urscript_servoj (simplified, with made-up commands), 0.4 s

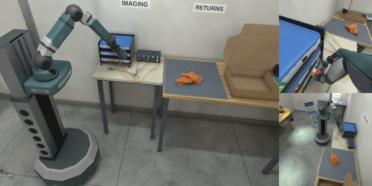R joints -50 42 99 6 61, 438 501 903, -29 48 -83, 95 4 -31, 8, tips 20 18 126, 21 42 117, 5 40 64. Torso joints 648. Base. Camera 739 -951 1740, -7 77 -64, 99 11 2
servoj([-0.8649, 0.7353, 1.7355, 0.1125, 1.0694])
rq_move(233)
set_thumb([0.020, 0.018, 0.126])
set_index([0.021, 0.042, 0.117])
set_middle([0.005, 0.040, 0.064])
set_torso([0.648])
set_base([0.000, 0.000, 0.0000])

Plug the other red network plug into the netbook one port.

servoj([-0.8676, 0.7444, 1.7220, 0.1172, 1.0725])
rq_move(255)
set_thumb([0.020, 0.027, 0.124])
set_index([0.020, 0.037, 0.114])
set_middle([0.006, 0.041, 0.064])
set_base([0.000, 0.000, 0.0007])
